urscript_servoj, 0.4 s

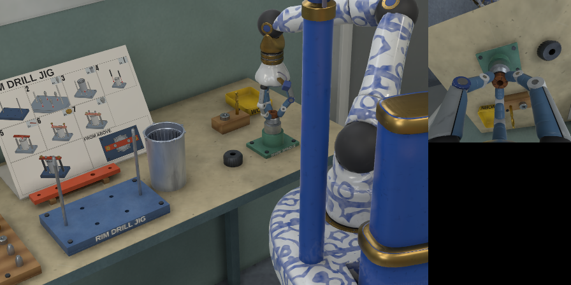R joints 45 50 81 106 -53 73 -15, 486 69 108, -1 0 -100, 39 92 -1, 23, tips 0 -19 147, 17 10 147, -17 10 147. Torso joints 482. Base. Camera -1132 553 982, 85 -17 -50, -22 -98 -5
servoj([0.7905, 0.8777, 1.4191, 1.8560, -0.9172, 1.2819, -0.2613])
rq_move(213)
set_thumb([0.000, -0.019, 0.147])
set_index([0.017, 0.010, 0.147])
set_middle([-0.017, 0.010, 0.147])
set_torso([0.482])
set_base([0.000, 0.000, 0.0000])

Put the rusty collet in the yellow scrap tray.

servoj([0.8060, 0.8616, 1.4657, 1.8276, -0.8910, 1.3325, -0.2751])
rq_move(240)
set_thumb([0.000, -0.012, 0.144])
set_index([0.007, 0.004, 0.142])
set_middle([-0.010, 0.005, 0.143])
set_base([0.000, 0.000, 0.0001])
